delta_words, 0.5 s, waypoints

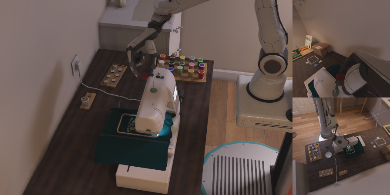R -12 988 1303, 16 76 -63, -97 1 -23, 18, tips 21 39 176, 22 94 178, 9 62 94, -14 60 84, -30 58 76. Base. Camera 2060, 0 65 76, 100 0 0

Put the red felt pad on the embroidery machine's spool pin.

R right 40 down 19 near 11 tipright 1 close 15t501506499i500493499m500500500r499500499l500501499 B500500500
